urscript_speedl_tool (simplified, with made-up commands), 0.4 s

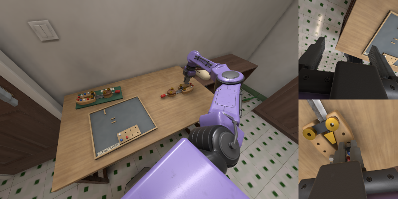R 310 533 665, 0 100 -1, -22 1 98, 12. L -533 276 198, 0 100 0, 78 0 63, 94. Base. Head -39 49. Camera 593, 0 75 66, 100 0 0

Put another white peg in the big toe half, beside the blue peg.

right: speedl(in_tool([0.000, -0.002, 0.020, 0.00, 0.00, 0.00]), a=5)
right: rq_move(254)
left: speedl(in_tool([0.000, 0.000, 0.000, 0.00, 0.00, 0.00]), a=5)
left: rq_move(0)
set_base([0.000, 0.000, 0.000])
set_head([0.00, 0.00])
